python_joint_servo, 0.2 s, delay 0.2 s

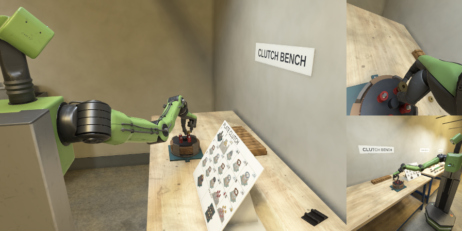R joints 54 29 47 -72 28, 672 -509 116, 1 0 -100, 67 -74 0, 14, tips 15 26 124, 15 65 125, 7 45 63, -10 43 55. Torso joints 730. Base. Camera -617 -366 646, 95 -5 -32, -6 -100 -5
arm.servo_j([0.950, 0.513, 0.829, -1.251, 0.496])
arm.gripper.move(0.014)
arm.move_thumb(0.015, 0.026, 0.124)
arm.move_index(0.015, 0.065, 0.125)
arm.move_middle(0.007, 0.045, 0.063)
arm.move_ring(-0.010, 0.043, 0.055)
torso.move(0.730)
base.move(0.000, 0.000, 0.000)

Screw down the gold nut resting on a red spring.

arm.servo_j([0.961, 0.517, 0.851, -1.282, 0.489])
arm.gripper.move(0.015)
arm.move_index(0.015, 0.067, 0.125)
arm.move_middle(0.007, 0.044, 0.064)
arm.move_ring(-0.010, 0.043, 0.057)
